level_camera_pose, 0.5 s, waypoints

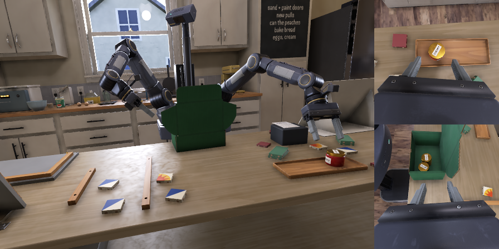R -168 145 877, 71 70 6, 21 -14 -97, 50. L 482 230 678, 1 83 -56, -100 0 -1, 74. Base. Camera 1142, -1 22 97, 100 6 0
R458536469571570506521486403050 L621558419501583444400500499074 B500500500

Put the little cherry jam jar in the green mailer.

L621572408502583444400500496074
